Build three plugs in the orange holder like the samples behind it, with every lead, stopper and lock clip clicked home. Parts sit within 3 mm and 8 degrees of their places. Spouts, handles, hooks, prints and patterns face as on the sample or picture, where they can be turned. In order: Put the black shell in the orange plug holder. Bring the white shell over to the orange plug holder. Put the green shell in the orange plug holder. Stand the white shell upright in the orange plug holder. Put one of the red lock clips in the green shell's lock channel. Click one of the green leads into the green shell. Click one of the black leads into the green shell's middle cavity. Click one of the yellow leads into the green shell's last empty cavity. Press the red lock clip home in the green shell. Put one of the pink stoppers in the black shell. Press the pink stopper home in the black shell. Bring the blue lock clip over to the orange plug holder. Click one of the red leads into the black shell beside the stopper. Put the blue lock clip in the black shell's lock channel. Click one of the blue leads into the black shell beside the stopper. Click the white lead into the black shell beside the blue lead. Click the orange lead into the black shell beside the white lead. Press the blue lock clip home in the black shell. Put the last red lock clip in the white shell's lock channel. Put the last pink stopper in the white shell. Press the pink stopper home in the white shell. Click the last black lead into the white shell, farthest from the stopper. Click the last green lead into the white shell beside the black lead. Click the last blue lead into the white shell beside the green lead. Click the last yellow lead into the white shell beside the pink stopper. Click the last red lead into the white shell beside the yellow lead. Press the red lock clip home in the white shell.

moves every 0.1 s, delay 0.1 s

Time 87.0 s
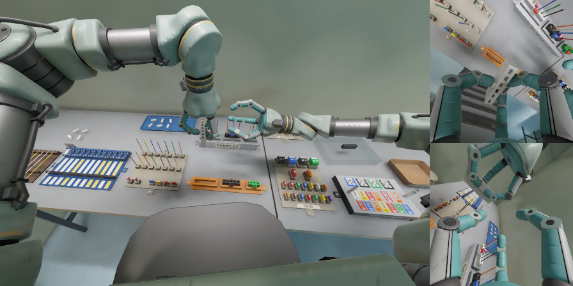C548 R514577348401495513514466593058t500463646i532519647m468518647e622552299 L491579331501600502542498591020t500517632i517489631m486493632e422524313

R505486534482517499500e502499498
R507486535480518499500e501498499 Le501505502
R509486534478519500500
R512488533477519501500
R514488530476519502500 L499498499
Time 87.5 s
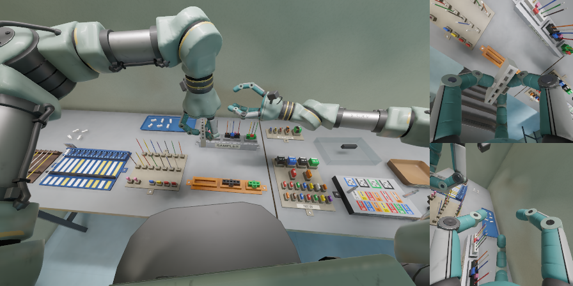C548 R517571365408504539539495592058t500463646i532519647m468518647e623550298 L491579331501600502542498591020t500517632i517489631m486493632e422525314

R517489527474520502500
R519490522472520502500
R520492517471519503500
R520494512470519504500
R521497507467520506500
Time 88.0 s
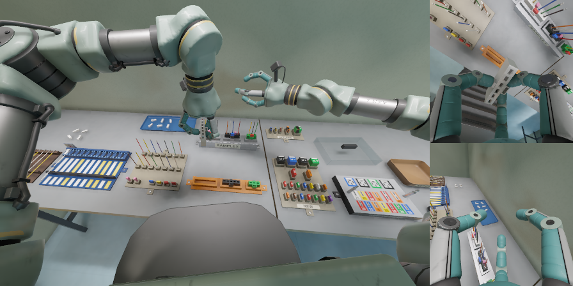C548 R526568377423523559564532570058t500463646i532519647m468518647e625548296 L491579331501600502542498591020t500517632i517489631m486493632e422525314

R524499501462523509500 Lm514502492
R528502496456527514500
R531505490451531519500
R533507485451533519500
R534508482456533513500
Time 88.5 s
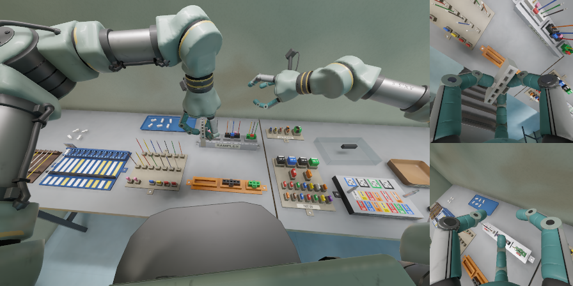C548 R540570377440551562568574505058t500463646i532519647m468518647e626545293 L491579331501600502542498591020t500517632i518489631m486492632e422525314

R535509479463530505500
R536509477468528498500
R536508474471527495500e499481496
R536504472473527495500e499480495
R535501470475527495500e499481495
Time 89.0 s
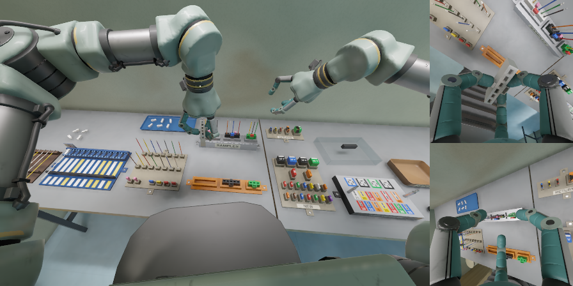C548 R557575367464580549549560437058t500463646i532519647m468518647e628538290 L491579331501600502542498591020t500517632i518489631m486492632e422525314

R533498469477526495500e499483495
R531496467479526495500e499484495
R527494467480525495500
R524492467482525496500
R521491468483523496500
